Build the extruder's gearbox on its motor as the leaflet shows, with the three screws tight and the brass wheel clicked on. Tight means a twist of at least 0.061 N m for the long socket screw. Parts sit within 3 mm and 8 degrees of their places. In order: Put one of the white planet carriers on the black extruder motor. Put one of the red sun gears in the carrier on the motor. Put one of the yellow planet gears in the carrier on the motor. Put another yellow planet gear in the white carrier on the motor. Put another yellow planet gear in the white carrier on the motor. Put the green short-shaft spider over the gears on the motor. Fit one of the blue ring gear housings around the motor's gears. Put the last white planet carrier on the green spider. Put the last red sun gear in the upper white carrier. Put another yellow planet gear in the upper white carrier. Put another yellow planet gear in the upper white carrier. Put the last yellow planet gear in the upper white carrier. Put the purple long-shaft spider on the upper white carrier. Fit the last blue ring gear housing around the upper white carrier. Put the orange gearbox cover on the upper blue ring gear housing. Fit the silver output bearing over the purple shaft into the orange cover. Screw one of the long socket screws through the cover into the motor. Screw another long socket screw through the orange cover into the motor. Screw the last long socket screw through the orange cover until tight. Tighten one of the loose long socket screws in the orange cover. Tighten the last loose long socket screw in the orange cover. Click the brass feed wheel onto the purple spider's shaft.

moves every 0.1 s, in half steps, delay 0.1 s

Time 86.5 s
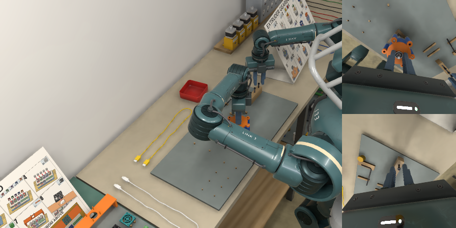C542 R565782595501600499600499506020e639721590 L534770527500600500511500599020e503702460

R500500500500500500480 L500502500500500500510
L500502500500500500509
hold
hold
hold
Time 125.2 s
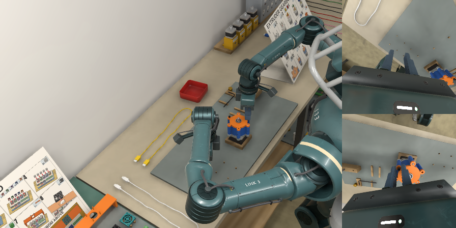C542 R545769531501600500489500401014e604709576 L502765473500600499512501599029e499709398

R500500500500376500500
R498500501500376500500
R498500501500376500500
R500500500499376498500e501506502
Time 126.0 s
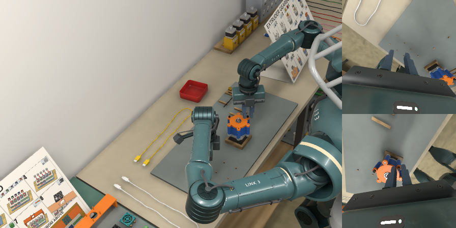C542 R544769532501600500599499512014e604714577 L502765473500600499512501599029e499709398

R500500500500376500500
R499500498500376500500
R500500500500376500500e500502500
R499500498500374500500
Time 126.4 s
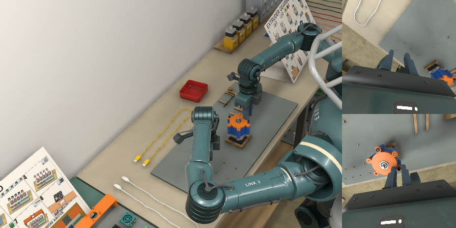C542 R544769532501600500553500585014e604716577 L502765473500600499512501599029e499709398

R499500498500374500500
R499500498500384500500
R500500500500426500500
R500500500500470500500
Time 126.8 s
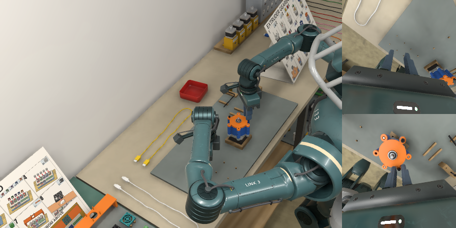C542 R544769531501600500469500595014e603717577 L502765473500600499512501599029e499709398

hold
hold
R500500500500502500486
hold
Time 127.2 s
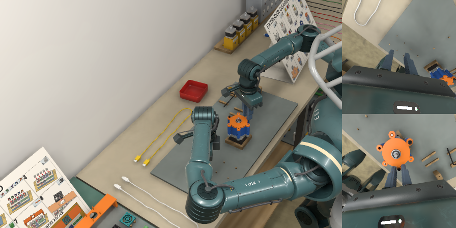C542 R544769531501600500456500590014e603718577 L502765473500600499512501599029e499709398

hold
hold
R500500500500508500500
R500500500500550500500
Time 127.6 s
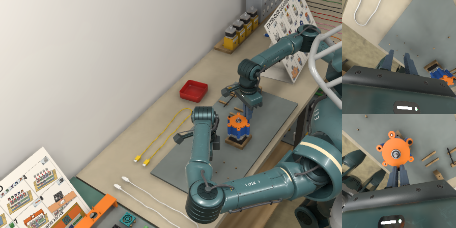C542 R544769531501600500457500590007e603718577 L502765473500600499512501599029e499709398

R501500502500594500500
R501500502500618500500
R501500502500624500500e502484499
R501500502500626500500
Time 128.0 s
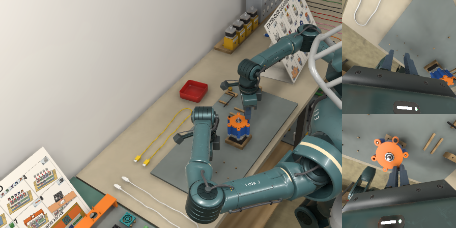C542 R544769532501600500511500599007e603717577 L502765473500600499512501599029e499709398

R501500502500626500500
R501500502500624500500
R501500502500624500500
R501500502500624500500
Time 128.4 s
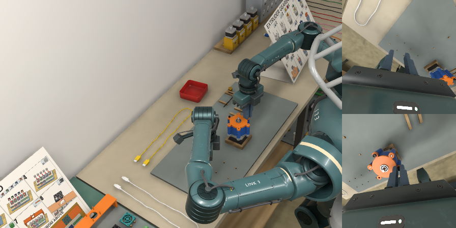C542 R544769532501600500585500553007e604715577 L502765473500600499512501599029e499709398

R503500501500626500500
R503500501500624500500e504484500
R502500499500624500500
R502500499500626500500
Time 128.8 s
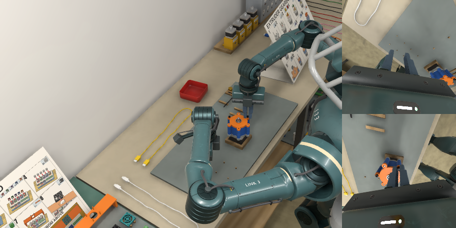C542 R545769532500600499594499467007e604713577 L502765473500600499512501599029e499709398

R502500499500626500500
R502500499499624498500
R500500500499624498500
R500500500500624500500e500480496
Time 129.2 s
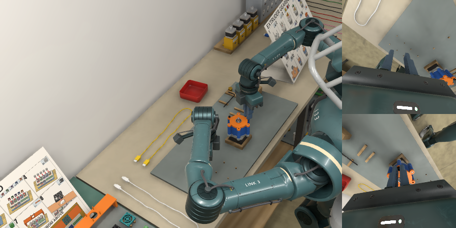C542 R545769532500600499533499406007e605710577 L502765473500600499512501599029e499709398

R500500500502624499500
R500500500502626499500
R500500500500626500500
R500500500500624500500
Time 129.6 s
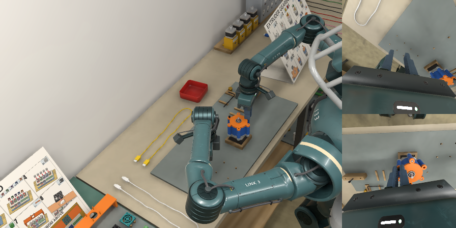C542 R545769531501600500447500415007e605707576 L502765473500600499512501599029e499709398

R500498500500624500500
R500498500502624499500
R500498500502626499500e499476492
R498498501500624500500
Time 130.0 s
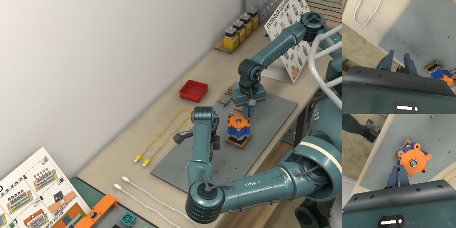C542 R545769531500600500401500489007e605704575 L502765473500600499512501599029e499709398

R498498501500616500510
R500498500500574500507 L500500500
R500500500500530500500
hold
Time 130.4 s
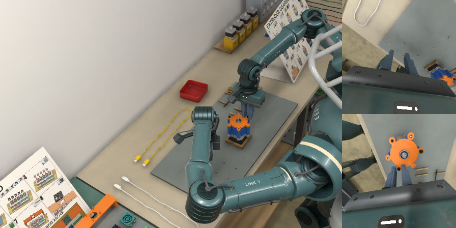C542 R544769531501600500420500560014e604700574 L502765473500600499512501599029e499709398

R500500500500492500500
R502500499500450500500
R502500499500404500500
R500500500500380500500
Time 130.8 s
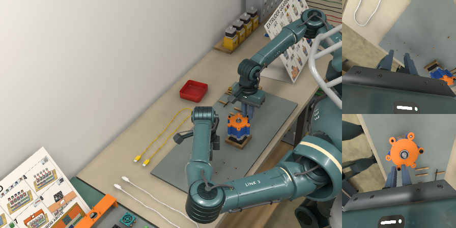C542 R544769531501600500414500551014e604701574 L502765473500600499512501599029e499709398

R500500500500376500500
R500500500500376500500e499512503
R502500499500376500500
R501498502500376500500
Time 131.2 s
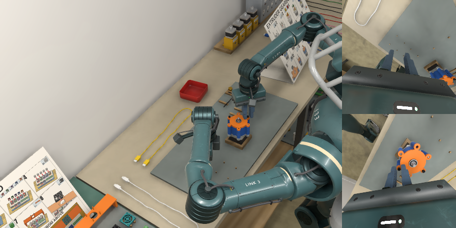C542 R545769531500600500406500467014e604705575 L502765473500600499512501599029e499709398

R501500502500376500500
R500500500500374500500
R500500500500374500500
R500500500500376500500
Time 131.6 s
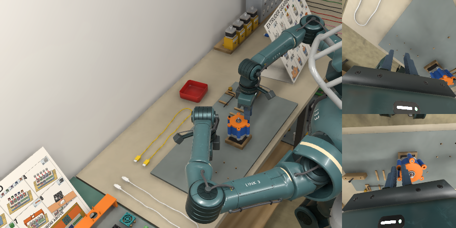C542 R545769531500600500468500405014e604708576 L502765473500600499512501599029e499709398

R501500502500376500500
R501500502500376500500e501508502
R501500502500376500500
R500500500500376500500
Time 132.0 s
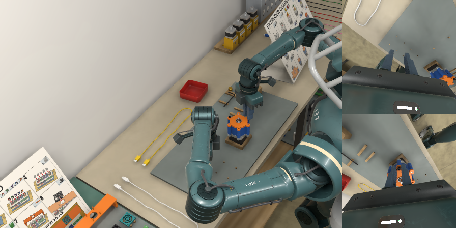C542 R545769532500600500553499415014e604711577 L502765473500600499512501599029e499709398

R500500500499376498500
R498500501499374498500
R498502501500374500500
R497500499500376500500e497502499
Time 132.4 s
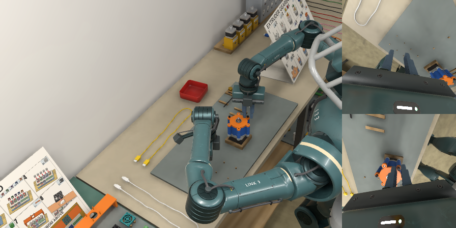C542 R545768532501600500599499489014e604714577 L502765473500600499512501599029e499709398

R499500498500376500500
R499500498500376500500
R500502500500374500500
R500500500500376500500
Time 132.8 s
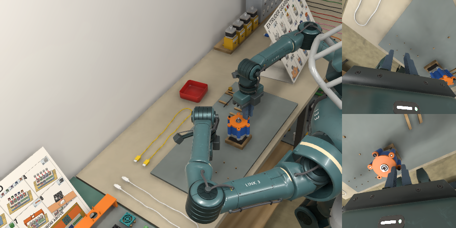C542 R544769532501600500571499571014e604715577 L502765473500600499512501599029e499709398

R500500500500376500500
R500500500500374500500
R500500500500382500500
R500500500500426500500
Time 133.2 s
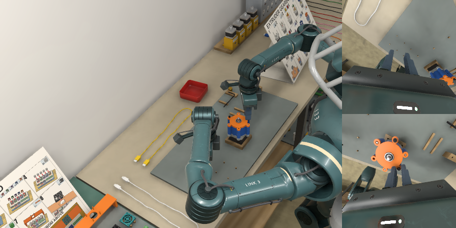C542 R544769532501600500489500599014e603717577 L502765473500600499512501599029e499709398

R500500500500472500500
hold
hold
R500500500500500500486
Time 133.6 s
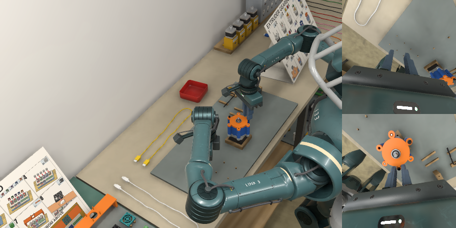C542 R544769532500600500457500590014e603718577 L502765473500600499512501599029e499709398

hold
hold
hold
R500500500500508500500
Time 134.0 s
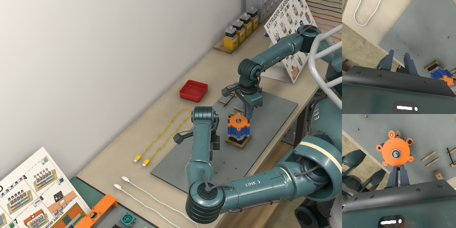C542 R544769532500600500456500590007e603718577 L502765473500600499512501599029e499709398

R500500500500550500500
R500500500500596500500e499488498
R500500500500620500500
R500500500500624500500
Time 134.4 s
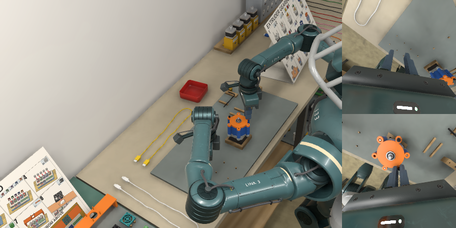C542 R544769532500600500501500600007e604717577 L502765473500600499512501599029e499709398

R500500500500624500500
R500500500500624500500
R500500500500626500500e502486499
R500500500500626500500
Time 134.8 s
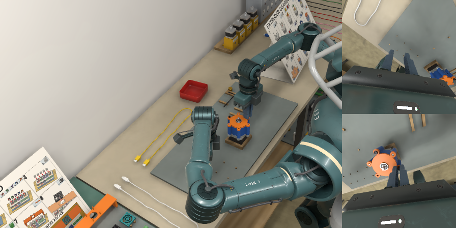C542 R544769532501600500578500562007e604716577 L502765473500600499512501599029e499709398

R500500500500624500500
R500500500500624500500
R500500500500624500500
R500500500500624500500
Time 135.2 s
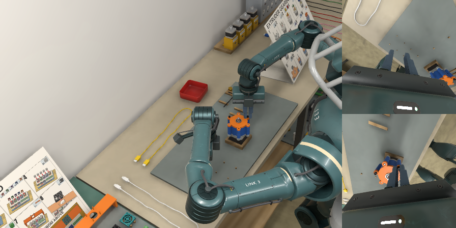C542 R545769532501600500597499478007e604713577 L502765473500600499512501599029e499709398

R500500500500626500500e501482497
R500500500500626500500
R500500500500624500500
R500500500500624500500
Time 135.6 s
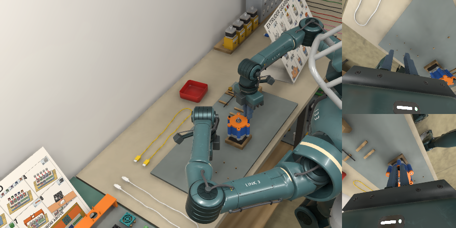C542 R545769532501600500543499410007e604710576 L502765473500600499512501599029e499709398

R500500500500624500500
R500500500500624500500
R500500500500624500500
R500498500500624500500e499480494
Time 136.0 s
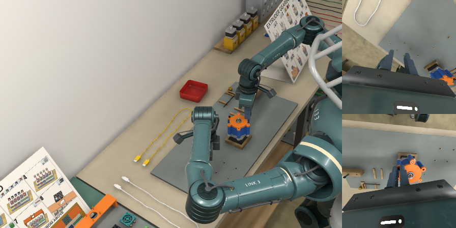C542 R545769531500600499457500410007e604708576 L502765473500600499512501599029e499709398

R500498500500626500500
R500498500500626500500
R500498500502626499500
R500498500502624499500
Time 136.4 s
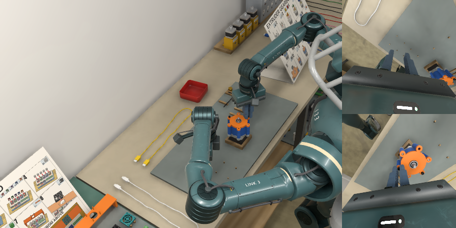C542 R545769531500600500403500478007e605705575 L502765473500600499512501599029e499709398

R498498501500624500500
R498498501500616500510
R500498500500576500507e499482494
hold
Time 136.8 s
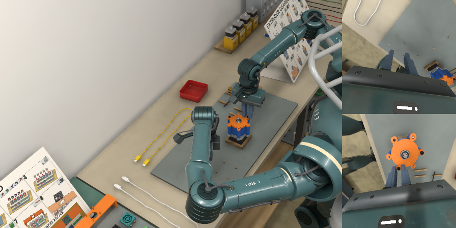C542 R544768532501600500418500558016e605701574 L502765473500600499512501599029e499709398

hold
R500502500500492500500
R500500500500450500500
R500500500500404500500
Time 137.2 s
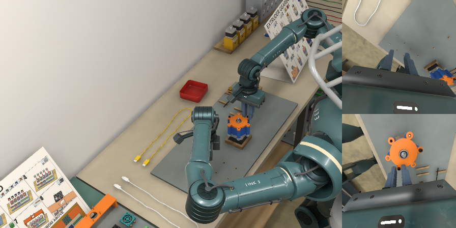C542 R544769531501600500418500558014e605700574 L502765473500600499512501599029e499709398

R500500500500380500500
R500502500500376500500
R500500500500376500500
R502500499500376500500
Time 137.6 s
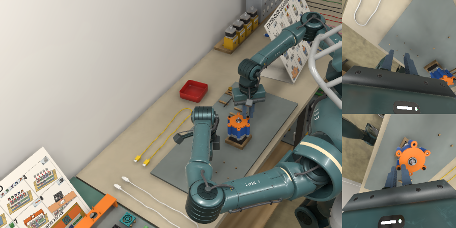C542 R544769531500600500403500477014e604704575 L502765473500600499512501599029e499709398

R503500501500374500500
R500500500500374500500e502510504
R501500502500376500500
R500500500500376500500
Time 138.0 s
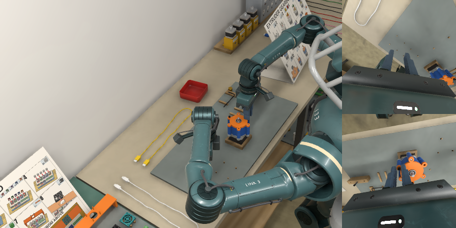C542 R545769531500600500457500410014e605707576 L502765473500600499512501599029e499709398

R500500500500376500500
R500500500500376500500
R499500503500374500500
R499500503500374500500
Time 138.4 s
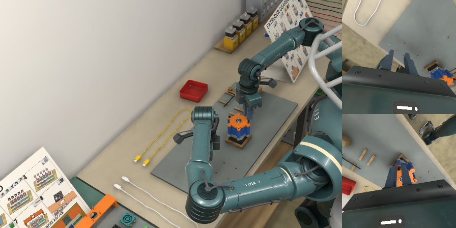C542 R545769531500600500544500410014e604710577 L502765473500600499512501599029e499709398

R500500500500376500500
R500500500500376500500e497504499
R500500500500376500500
R498500501500376500500
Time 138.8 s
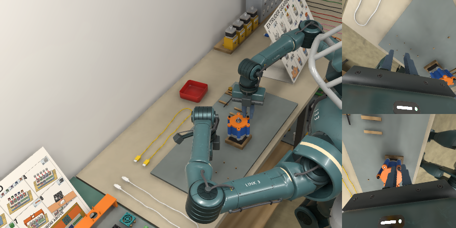C542 R545769532501600500598499478014e604713577 L502765473500600499512501599029e499709398

R500500500499374498500
R500500500499374498500
R499500498500376500500
R497500499500376500500
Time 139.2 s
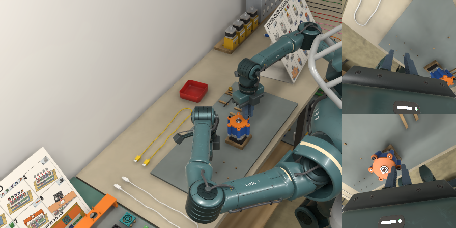C542 R545769532501600500578499563014e604715577 L502765473500600499512501599029e499709398

R499500498500374500500
R500500500500374500500e500502500
R500500500500376500500
R500500500500384500500
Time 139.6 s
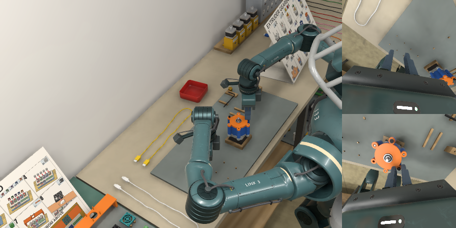C542 R544768532501600500500500600014e603717577 L502765473500600499512501599029e499709398

R500502500500424500500
R500500500500470500500
hold
hold
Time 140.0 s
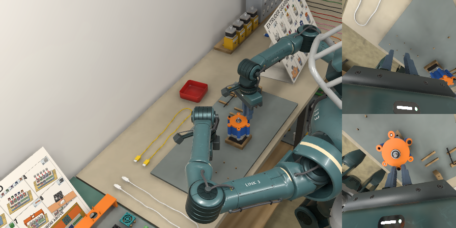C542 R544769532501600500456500590014e603718577 L502765473500600499512501599029e499709398

R500500500500500500486
hold
hold
hold
R500500500500528500500
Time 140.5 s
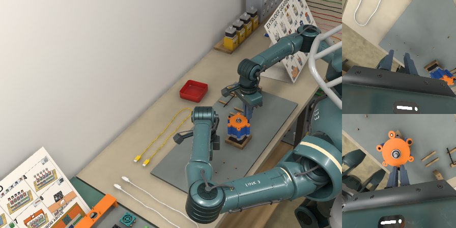C542 R544769531501600500456500590007e603718577 L502765473500600499512501599029e499709398

R500500500500576500500
R501500502500610500500
R501500502500622500500
R501500502500624500500e502486499
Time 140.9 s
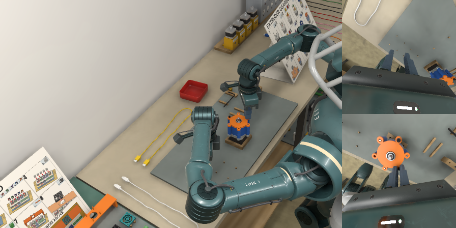C542 R544769532501600500500500600007e603717577 L502765473500600499512501599029e499709398

R501500502500624500500
R502500499500624500500
R502500499500626500500
R502500499500626500500
